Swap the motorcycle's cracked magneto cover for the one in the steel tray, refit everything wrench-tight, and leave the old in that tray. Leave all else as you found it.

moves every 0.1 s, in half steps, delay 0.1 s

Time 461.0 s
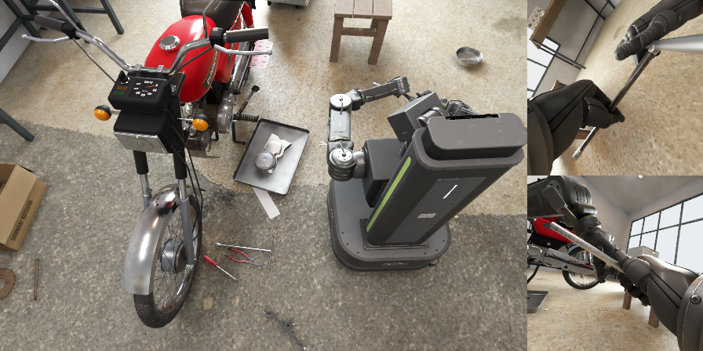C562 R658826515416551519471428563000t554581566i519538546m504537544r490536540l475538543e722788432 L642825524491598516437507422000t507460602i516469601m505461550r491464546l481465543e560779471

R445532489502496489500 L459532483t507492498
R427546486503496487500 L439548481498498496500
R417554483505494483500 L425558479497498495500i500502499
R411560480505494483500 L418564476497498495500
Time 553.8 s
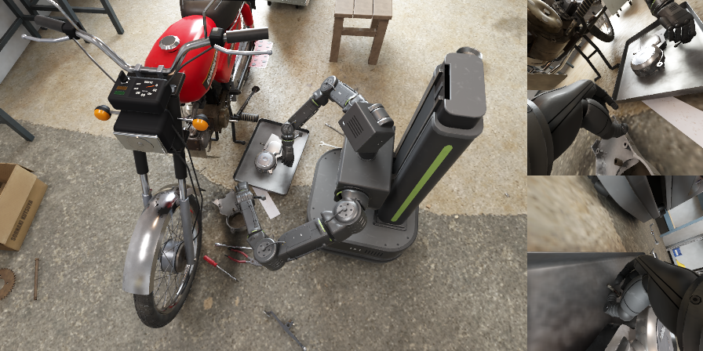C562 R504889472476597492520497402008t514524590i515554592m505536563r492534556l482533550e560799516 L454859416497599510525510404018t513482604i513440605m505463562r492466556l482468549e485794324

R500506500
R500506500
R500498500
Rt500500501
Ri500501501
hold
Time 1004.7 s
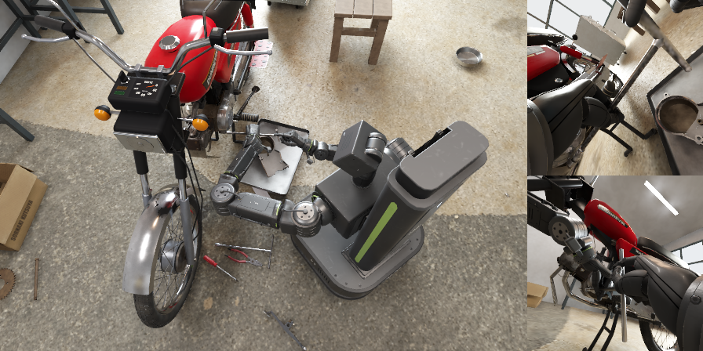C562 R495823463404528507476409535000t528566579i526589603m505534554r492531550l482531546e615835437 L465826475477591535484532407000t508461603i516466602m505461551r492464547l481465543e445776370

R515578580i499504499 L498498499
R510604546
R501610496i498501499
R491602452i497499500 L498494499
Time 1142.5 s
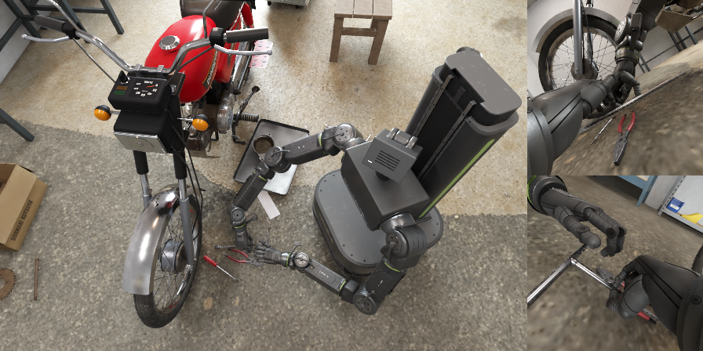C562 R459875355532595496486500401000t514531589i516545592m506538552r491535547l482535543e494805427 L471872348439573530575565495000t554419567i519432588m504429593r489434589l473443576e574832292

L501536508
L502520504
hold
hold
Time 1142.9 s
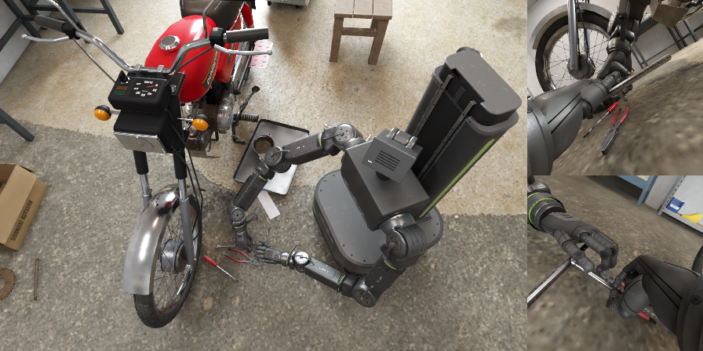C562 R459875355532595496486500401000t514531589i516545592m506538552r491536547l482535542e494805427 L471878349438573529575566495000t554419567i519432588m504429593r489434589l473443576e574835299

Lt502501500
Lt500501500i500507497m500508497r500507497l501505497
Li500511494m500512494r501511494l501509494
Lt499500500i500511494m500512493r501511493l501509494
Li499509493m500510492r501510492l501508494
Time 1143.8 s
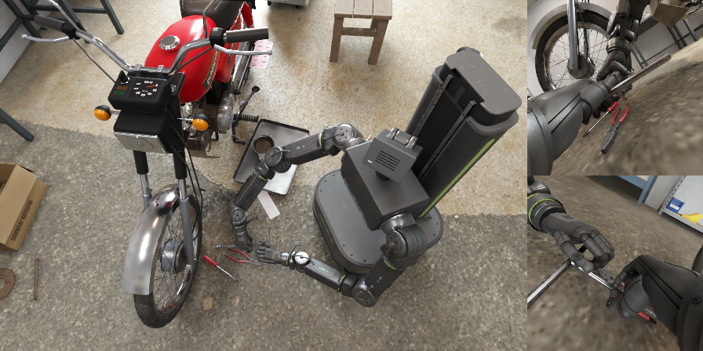C562 R459876355532595496486500401000t514531589i516545592m506538552r491536547l482535542e494805427 L471878349438573529575566495000t554420567i519451574m504449578r490453574l475457564e574836299

Li500505491m500506490r500505491l500504492
Li500505491m500506490r500505490l500503492
Li500505491m500505490r500505490l500503492
Li500502496m500502496r500502496l500501497
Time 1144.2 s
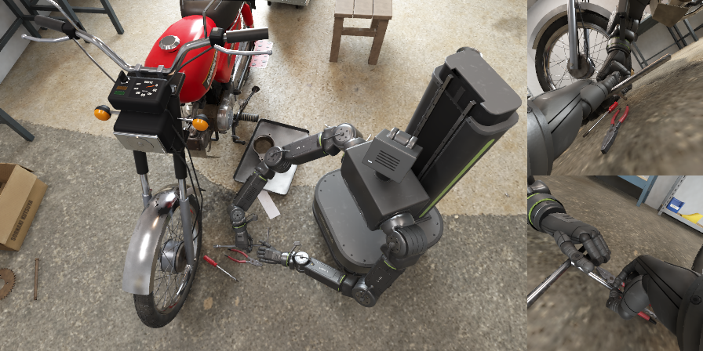C562 R459876355532595496486500401000t514531589i516545592m506538552r491536547l482535542e494805427 L471878349438573529575566495000t554420567i519456564m504456567r490458564l475461555e574836299

Li501500500
Li500500499m500500499r500500499l500499500
Lm500500498
Li500500497m500500497r500500498l500500499
Li500500496m500500496r500500497l500500499
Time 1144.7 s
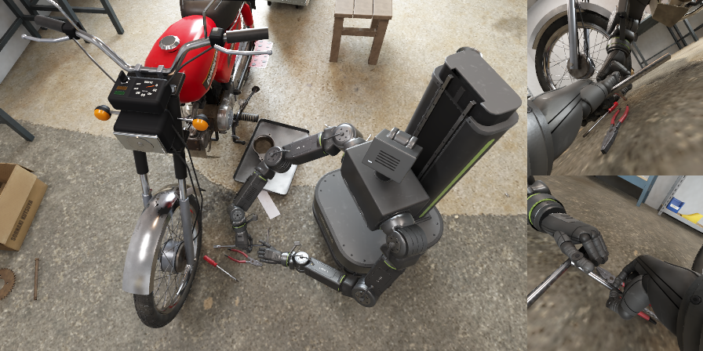C562 R459876355532595496486500401000t514531589i516545592m506538552r491536547l482535542e494805427 L471879349438573529575566495000t554420567i519459560m504458561r490461558l475461551e574836299

Rt505524482i507475473
Li500500496m500500496r500500496l500500498
Li500500496m500500496
Li500500496m500500496r500500497
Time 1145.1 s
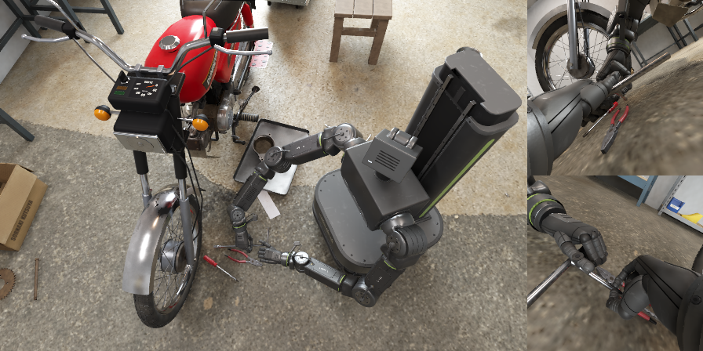C562 R459876355532595496486500401000t514531589i516545592m506538552r491536547l482535542e494805427 L471879349438573529575566495000t554419567i519459558m504458557r490461555l475462549e574836299

Li500500496m500499496r500500497l500500498
Li500500496m500499496r500499497
Li500500496m500499496r500499497
Lm500499496r500499497l500500499
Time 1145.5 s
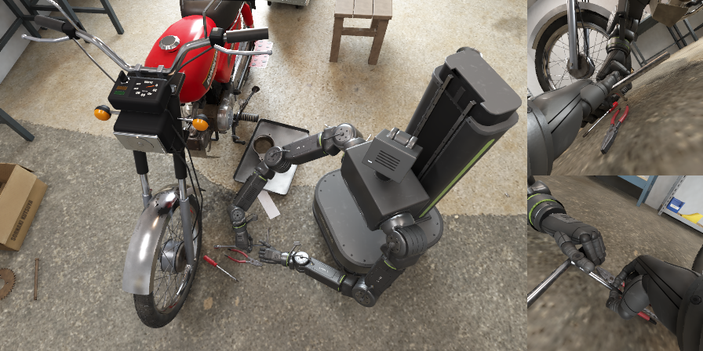C562 R459876355532595496486500401000t514531589i516545592m506538552r491536547l482535542e494805427 L471879349438573529575566495000t553419566i519460556m504458554r490460551l475462547e574836299

Li501500496m500499496l500500499
Li501499496m500499496r500499497
R500498500t505523487i506476480 Lm500499496r500499497l500500499
Rt504516497i502484494m500500502r500500501 Li500499496m500499496l500500499
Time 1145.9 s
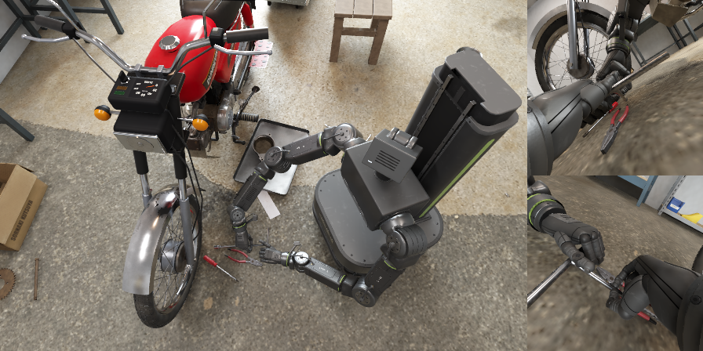C562 R459876355532595496486500401000t514531589i516545592m506538552r491536547l482535542e494805427 L471879349438573529575566495000t553418566i519462552m504459553r490461549l475462546e574836299

Rt500493513i498509513m500499504r500500502l500500501 Lm500499496r499499497
Rt498471514i496533513m500499507r500499503l500499503 Li500499496m500499496l500500499
R503504503t497462509i497540508m500501506r500499505l501498505 L499496502r500499497
Rt499470503i499531500m500500505 Li500498498m500499496r500499497l500500499
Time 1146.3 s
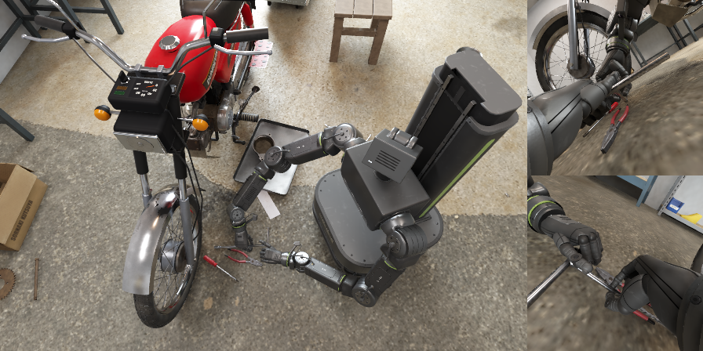C562 R459875355532595496486500401002t515528598i515548601m506537555r492536548l482535543e494805427 L471879349438573529575566495000t553419566i519462549m504460552r490462548l475462545e574836299

Rt500483498i500516497m500500504r500500502 Li500498499m500498496r500499497
Rt500492498i500507498r500500502l500500501 Lm500498496r500499497l500500499
Rl500500501 Li500498499m500498496r500499497
Rl500500501 Lm500498496r500499497
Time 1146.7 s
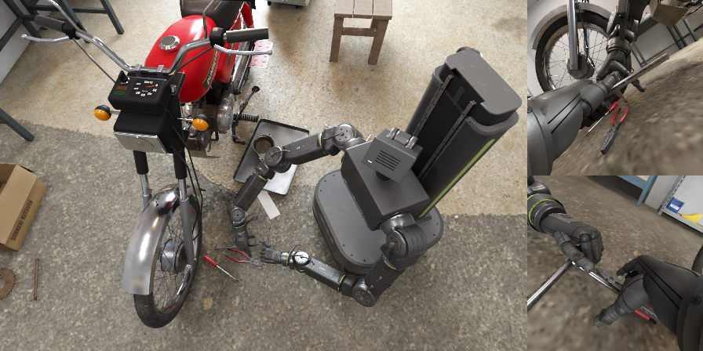C562 R459876355532595496486500401058t513492604i513587605m506537562r492535552l482533547e494805427 L471879350438573529575566495000t553419566i519461547m504462548r490463545l475462544e574836299

Rr500500502l500500501 Ll500499499
R497498500499500502500t500508501i500496501r500499502l500500502 Li500498499m500498497r500498497
R494500500493502508500t500514502i500490502
R487504502487504518500t500516501i500489501 Lr500498497
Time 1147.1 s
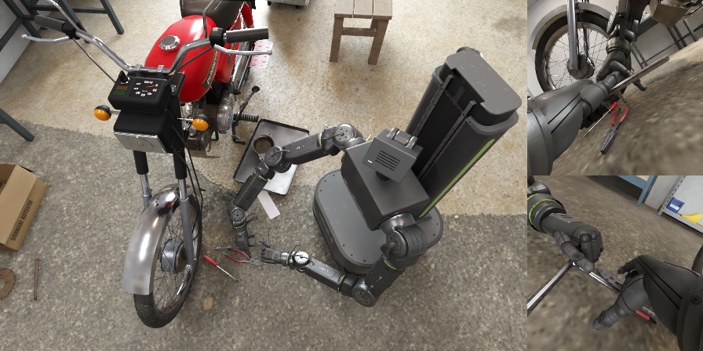C562 R459876355532595496486500401059t512491603i513588604m506537563r492534555l482533549e494805428 L471879350438573529575566495000t553419567i519461547m504462545r490464543l476462544e574836299

R480508504481506528500t500512500i500488500 Lt499499500
R476512506477508536500t500510500i500489500 Lt497498499r499498497
R475512505474508539500t500512500i500488500e524528540
R475512505473508537500t500507500i500488500e528532532 Lt499500500
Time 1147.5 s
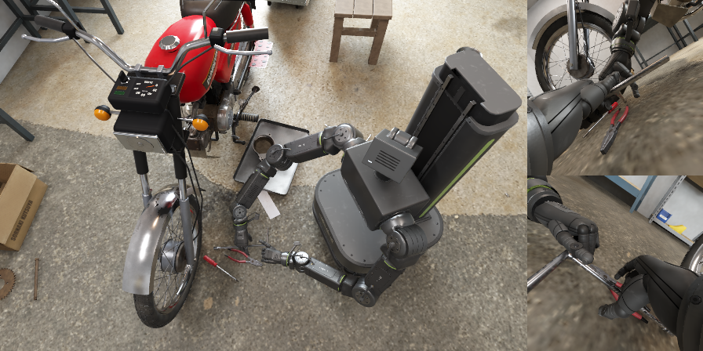C562 R456877355519597486484489402035t512508605i513573605m506537563r492534555l482533550e496807432 L471879350438573529575566495000t553419567i519461547m504462545r490464541l476462544e574836299

R478510504477506533500i500495500 Lt498500500r500498498
R483508504483506525500t500502500i500495500 Lt498499500
R492504503490504515500t500502500 Lt497499499l500500499
Ri500497500 Lt497499499
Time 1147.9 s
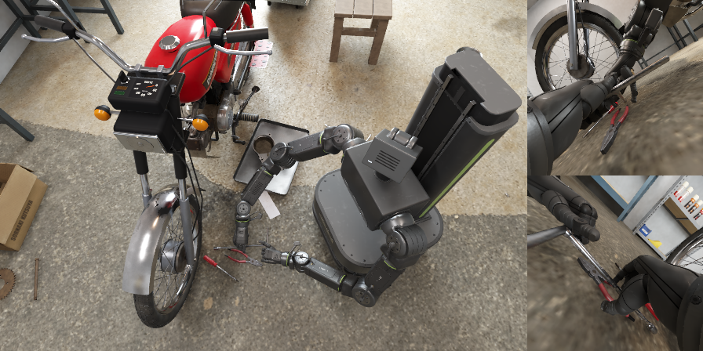C562 R451879356499596472484472405023t512515605i513563605m506537563r492534555l482533550e501812437 L471879350438573529575566495000t550418566i519461547m504462545r489464540l476462544e574836299

Rt501516496i502484496m500500498r500500498l501500499
Rt500501500i499500500m500499500r500501500l501500500 Lt498499500l499499499
Ri500503500r500500501
Rt500498502i499502502r500500501
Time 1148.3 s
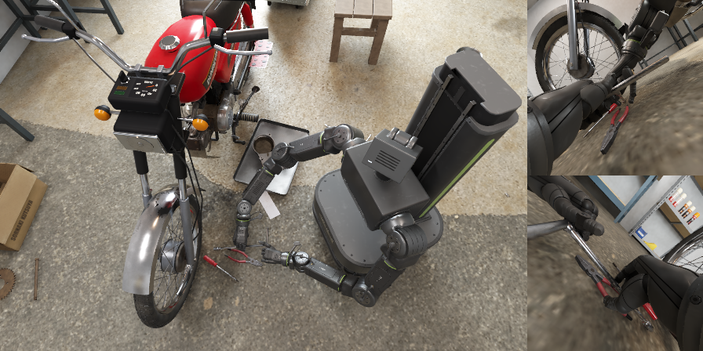C562 R451879356496595470484470406010t513523603i514553604m506537562r492534555l482533550e502813438 L471879350438573529575566495000t547417566i519461547m504462545r489464539l476462543e574836299

Rt500503500
Rt500506500i500496500 Ll500499499
Rt500506500i500494500
Ri501494500
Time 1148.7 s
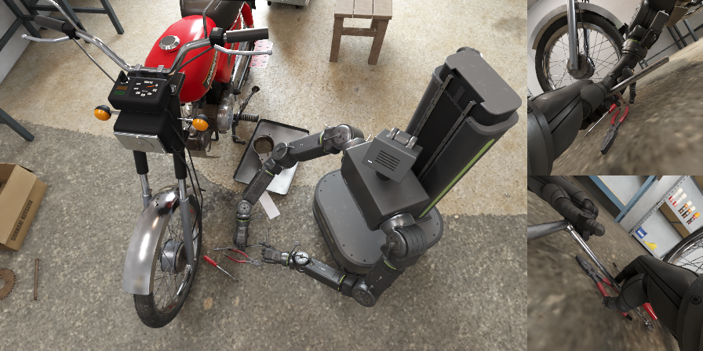C562 R451879356496595470484470406010t513523604i513555606m506536563r492534556l483533550e502813438 L471879350438573529575566495000t546416566i519461547m504462545r489464539l475462543e574836299

Rt500505500i501494500
Rt500505500i501494500 Ll500499499
Rt500505500i500494500
Rt500505500i500494500
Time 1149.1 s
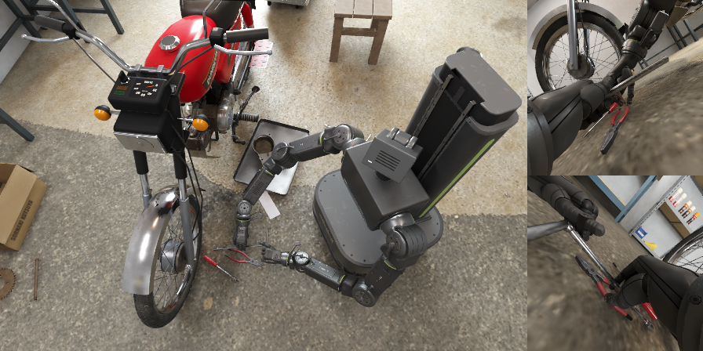C562 R451879356496595470484470406001t513529605i514549606m506536563r492534556l483533550e502813438 L471879350438573529575566495000t546416566i519461547m504462545r489464539l475463543e574836299

Rt500505500i500499499
Rt500505500i501497499
Rt501515493i503481492m500500499r500500499l500500499
Rt505531481i508465478m500500497r500500497l500500498
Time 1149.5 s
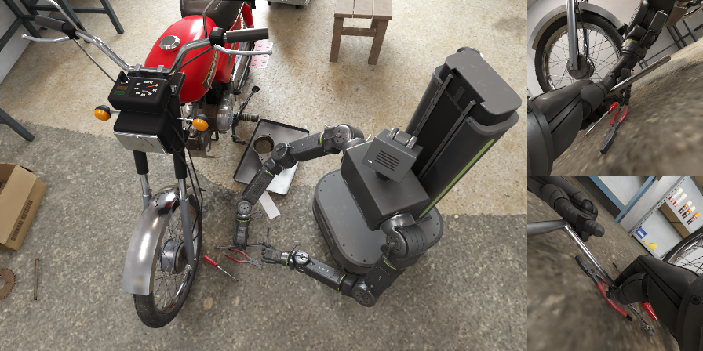C562 R451879356496595470484470406000t513534605i514546606m506536563r492534556l483533550e502813438 L471879350438573529575566495000t546416566i519461547m504462544r490464539l475463543e574836299

Rt508542464i511456458
Rt509542464i511457458m500500497l501500498
Rt511540466m500500497r500500498l501500498
Rt512533473i509465467m500500498r500500498
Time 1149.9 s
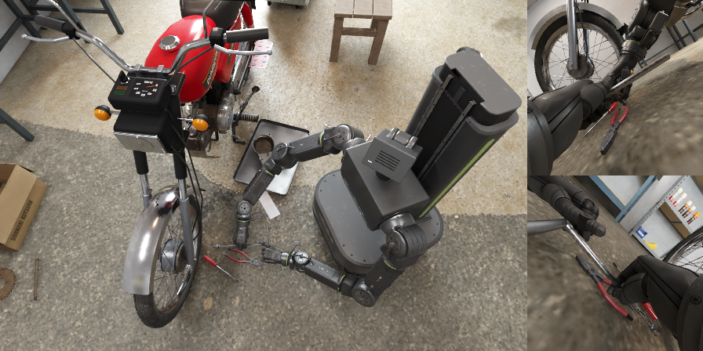C562 R451879356496595470484470406000t508544599i516536602m506537559r492534553l482533548e502814438 L471879350438573529575566495000t546416566i519461547m504462544r490464539l475463543e574836299

Ri509466468m500500498r500500498l500500498
Rm500500498r500500498l500500498 L501498498
R503480500i509465467m500500498r500500498 L504480498504498498500
R508456499497500497500 L510454498507498495500
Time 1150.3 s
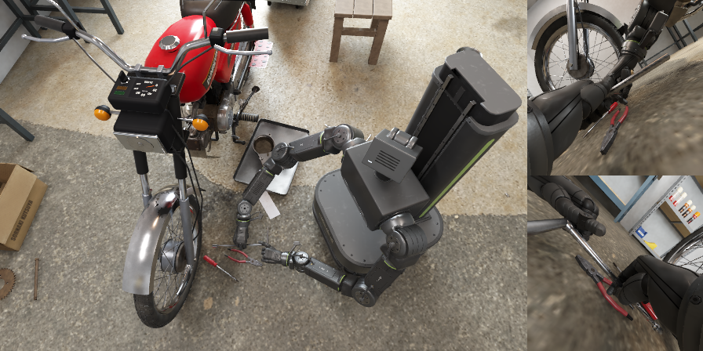C562 R451879356496595470484470406000t508545599i516536602m506538556r492534551l483533546e502813438 L471879350438573529575566495000t546416566i519461547m504462544r490464539l475463543e574836299

R514424499495500493500m500500498r500501498l500501498 L515422498512496492500e499476443
R520400499494500492500 L520396499515496489500e486458422
R525384498492500491500 L525382498519496487500e483450416
R528378495492502491500 L530378497522496487500e486450424
